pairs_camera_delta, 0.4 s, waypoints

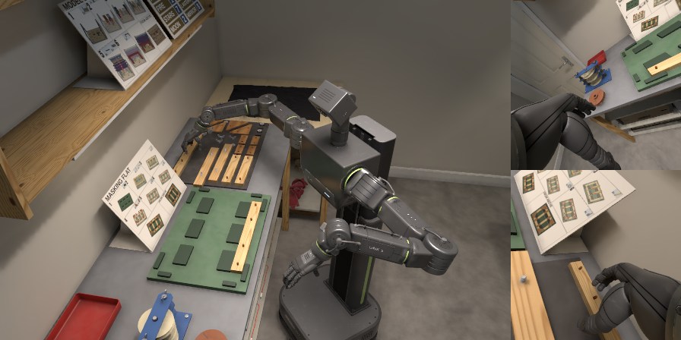R -310 -99 2041, 3 80 60, -96 20 -22, 53, tips 13 6 105, 20 72 106, 5 72 105, -8 34 56, -18 33 50. L 141 328 1254, 3 80 60, 97 -16 16, 81, tips 13 10 103, 18 -89 104, 3 -90 105, -11 -90 102, -24 -88 86. Base. Camera 1243, -3 -80 -60

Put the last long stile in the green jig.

R: position x=-50 y=-34 z=+84 rotation rx=+1.4 ry=+21.0 rz=+16.1 grip=-1 thumb thumb_x=+0 thumb_y=+0 thumb_z=+0 index index_x=-1 index_y=+0 index_z=+0 middle middle_x=+0 middle_y=+0 middle_z=+0 ring ring_x=+0 ring_y=+0 ring_z=-1 little little_x=+0 little_y=+0 little_z=+0 | L: position x=+0 y=+0 z=+0 | base forward=+0 left=+0 turn_left=+0.0
